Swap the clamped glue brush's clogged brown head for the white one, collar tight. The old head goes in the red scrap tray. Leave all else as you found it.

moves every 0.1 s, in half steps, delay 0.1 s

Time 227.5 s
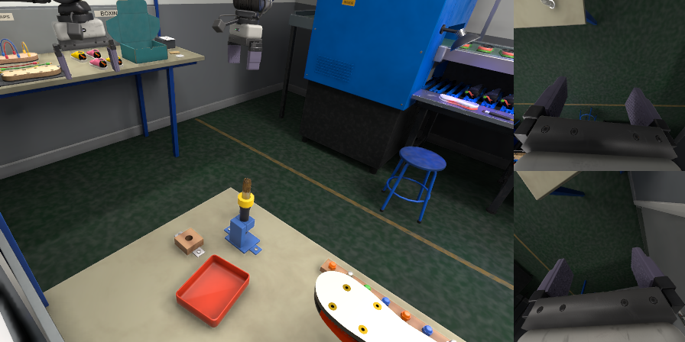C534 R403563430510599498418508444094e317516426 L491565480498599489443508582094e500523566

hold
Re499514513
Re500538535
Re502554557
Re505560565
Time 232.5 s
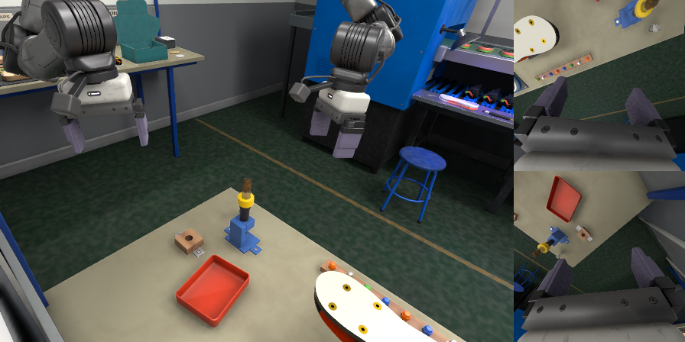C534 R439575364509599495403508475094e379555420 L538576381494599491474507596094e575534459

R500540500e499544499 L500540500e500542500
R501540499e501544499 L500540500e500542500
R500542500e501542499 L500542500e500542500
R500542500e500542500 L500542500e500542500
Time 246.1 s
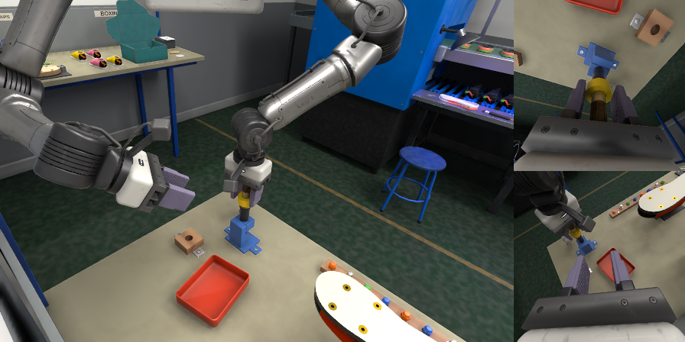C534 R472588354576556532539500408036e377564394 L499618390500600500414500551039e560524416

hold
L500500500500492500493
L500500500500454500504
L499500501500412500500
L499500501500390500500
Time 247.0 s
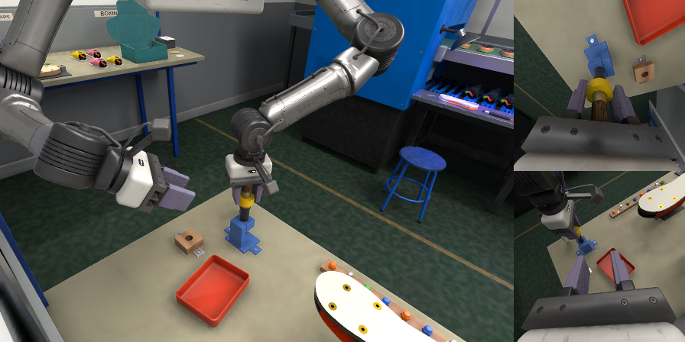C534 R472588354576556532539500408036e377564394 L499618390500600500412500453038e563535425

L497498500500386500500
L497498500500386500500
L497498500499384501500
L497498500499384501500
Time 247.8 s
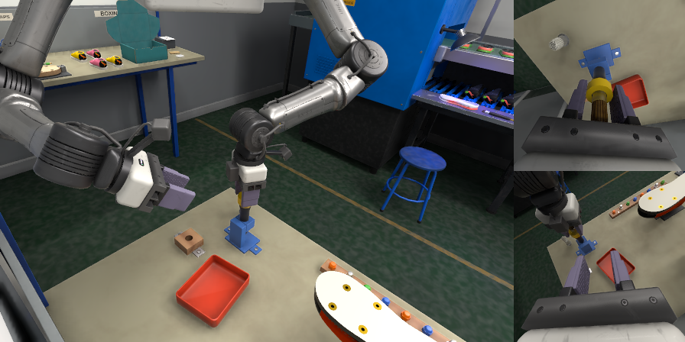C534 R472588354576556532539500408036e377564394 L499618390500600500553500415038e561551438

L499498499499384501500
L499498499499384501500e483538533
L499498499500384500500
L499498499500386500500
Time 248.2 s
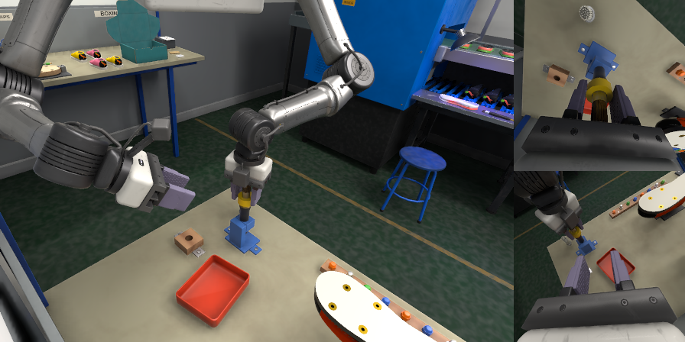C534 R472588354576556532539500408036e377564394 L499618390500600500598500480038e558559445

L499496499500384500500
L499496499500384500500e467534535
L499496499500384500500
L499496499500386500500
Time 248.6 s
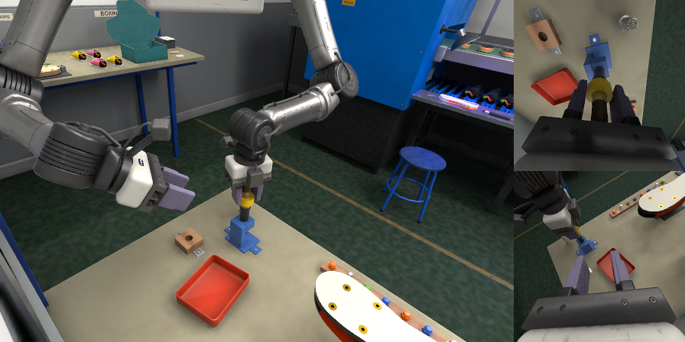C534 R472587354576556532539500408036e377564394 L499618390500600500582500558038e551566452

L499496499500384500500
L499496499500384500500e454532531
L499496499500386500500
L500496500500386500500
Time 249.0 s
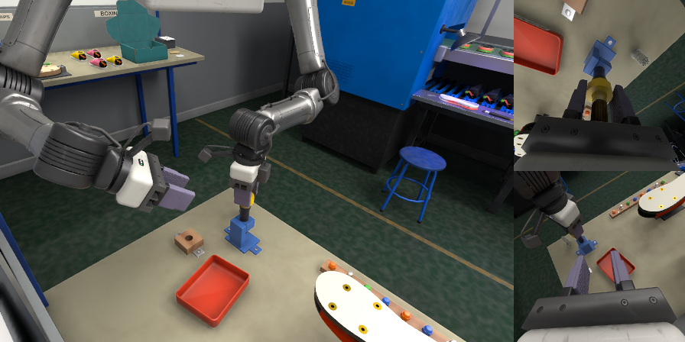C534 R472588354576556532539500408036e377564394 L499618390500600500513500599038e541573459

L500496500500392500500e443524529
L500496500500430500500
L500496500500472500500
hold
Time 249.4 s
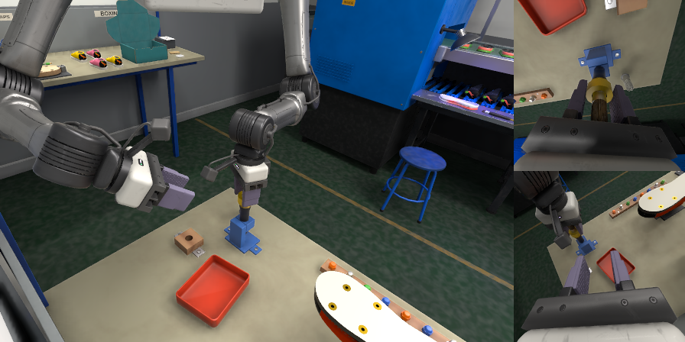C534 R472587354576556532539500408036e377564394 L499618390500600500454500589038e533576464

L500496500500500500500
hold
L500500500
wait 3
L500500500500500500510
L500500500500500500508
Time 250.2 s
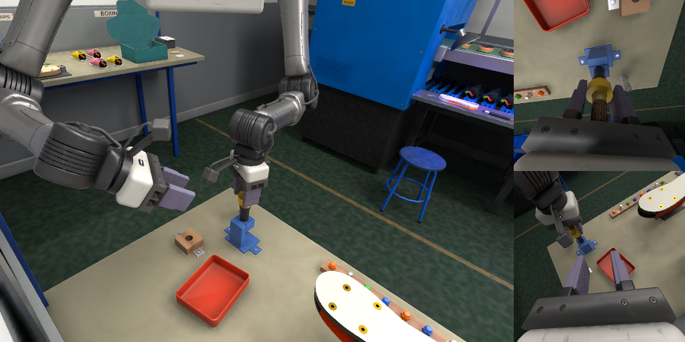C534 R472588354576556532539500408036e377564394 L499618390500600500453500588038e533576464

hold
hold
L500500500500504500500
L500498500500538500500
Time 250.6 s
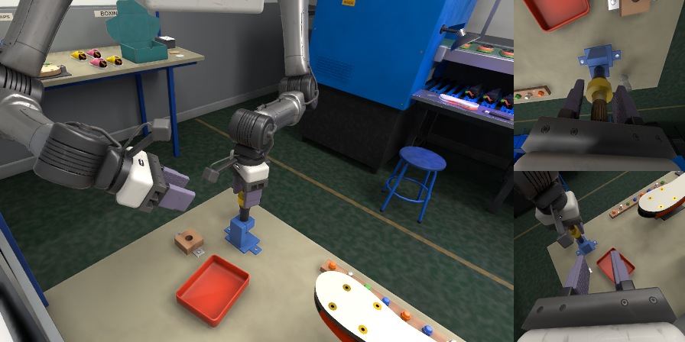C534 R472588354576556532539500408036e377564394 L499618390500600500453500588046e533576464

L499496501500582500500
L500496500500608500500e558474467
L500500500500614500500
L500500500500616500500
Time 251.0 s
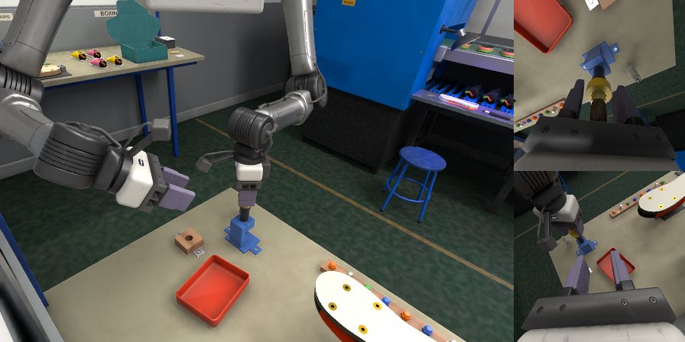C534 R472588354576556532539500408036e377564394 L499617390500600500509500600046e543572458

L499500501501616501500
L500500500501616499500e547462462
L501500499500616500500
L501500499500616500500
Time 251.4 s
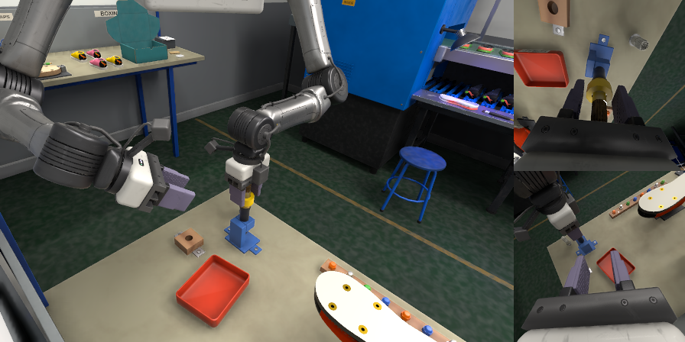C534 R472588354576556532539500408036e377564394 L499617390501600500579500561046e553565451

L500500500501614501500
L499500501501614501500e530460462
L500500500500616500500
L501500499500616500500
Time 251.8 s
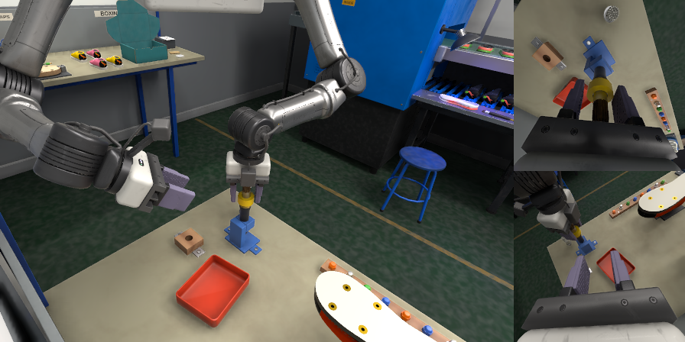C534 R472588354576556532539500408036e377564394 L499617390500600500599500484046e559557443

L500500500500616500500
L500500500500614500500
L500500500500616500500e513456463
L500500500500616500500
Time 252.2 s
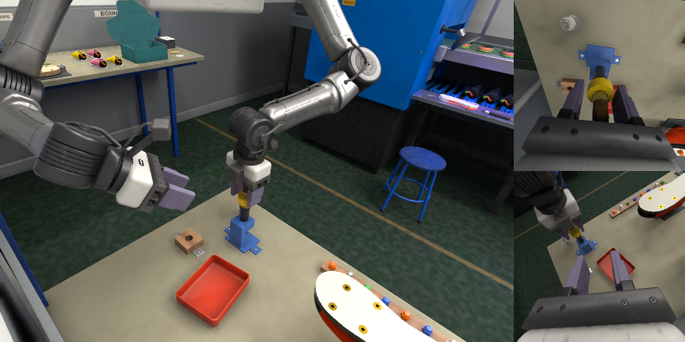C534 R472588354576556532539500408036e377564394 L499618390500600500555500417046e562549436

L499500499500616500500
L499500501500616500500
L500500500500616500500
L500500500500616500500
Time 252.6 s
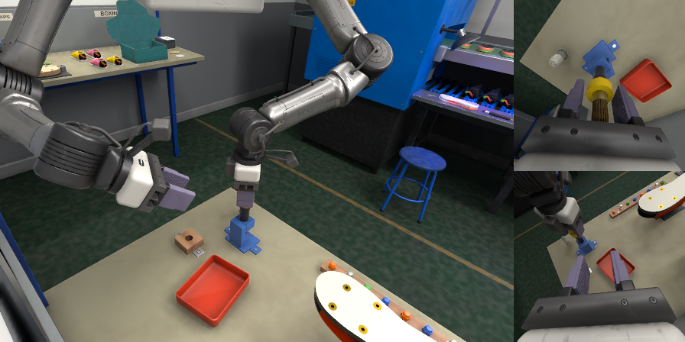C534 R472588354576556532539500408036e377564394 L499618390500600499476499403046e563541430

L500500500501614499500e497458465
L500500500501614499500
L500500497500616500500
L500500500501616501500
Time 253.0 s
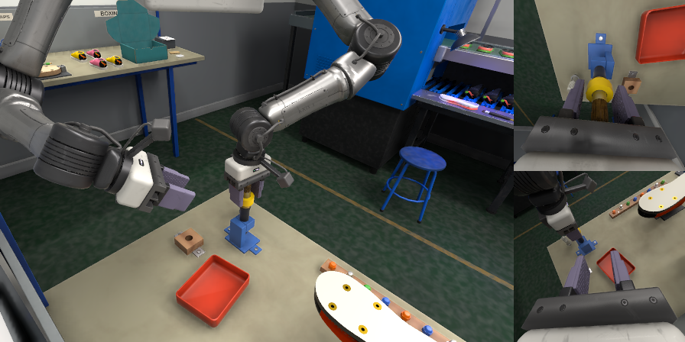C534 R472588354576556532539500408036e377564394 L499618390500600500413500451046e562533423

L500500500500616500500
L500500500500616500500
L500500500500612500500e486460471
L500500500500578500500
